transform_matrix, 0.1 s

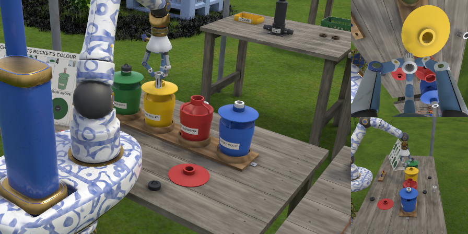R 524 130 271, 1 -1 -100, 71 -70 1, 26, tips 0 -21 145, 18 11 145, -18 10 145. Base. Camera -744 -824 875, 74 51 -44, 58 -81 4
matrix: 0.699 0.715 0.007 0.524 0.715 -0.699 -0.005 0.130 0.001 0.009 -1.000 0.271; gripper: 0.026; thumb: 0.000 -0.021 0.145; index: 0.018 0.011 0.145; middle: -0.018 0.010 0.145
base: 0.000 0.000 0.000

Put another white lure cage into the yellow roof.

matrix: 0.718 0.696 0.007 0.562 0.696 -0.718 -0.006 0.154 0.001 0.009 -1.000 0.284; gripper: 0.012; thumb: 0.000 0.002 0.133; index: -0.010 -0.006 0.126; middle: 0.011 -0.007 0.125
